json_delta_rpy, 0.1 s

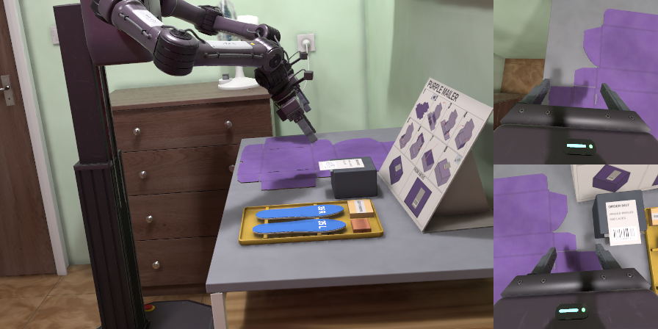R 570 -184 131, 50 0 -86, 0 -100 0, 77. L 569 230 130, 50 0 -87, 1 -100 0, 100. Base. Camera 520 -1882 567, -8 95 -29, 99 5 -9

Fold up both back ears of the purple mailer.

{"right": {"position": {"x": 5.6, "y": -3.0, "z": -12.0}, "rotation": {"roll": 0.0, "pitch": 0.2, "yaw": -0.1}, "grip": 0.34}, "left": {"position": {"x": 5.1, "y": 3.8, "z": -12.0}, "rotation": {"roll": -0.1, "pitch": 0.0, "yaw": -0.4}, "grip": 0.55}}
